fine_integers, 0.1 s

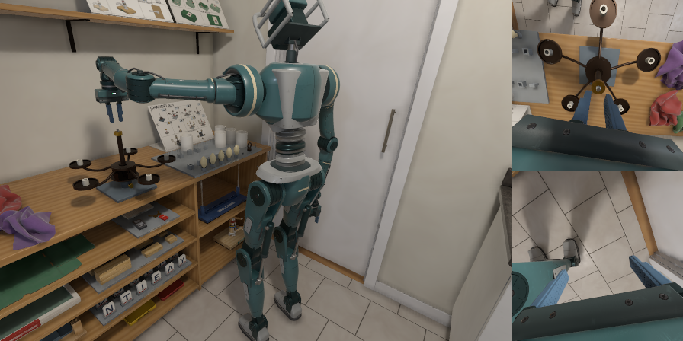R 83 -329 482, 0 0 -100, 0 -100 0, 110. L 457 549 1126, 0 -1 -100, -11 99 -1, 24. Base. Camera -783 791 1421, 71 -57 -41, -61 -79 5
8282,-32922,48190,31389,60,59,11000,45671,54887,112613,-1741,31323,-109,2420,0,0,0

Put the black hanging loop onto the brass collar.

8273,-32933,48196,31388,61,57,11000,45716,54975,113096,-1729,31339,-98,1981,24,-18,-4
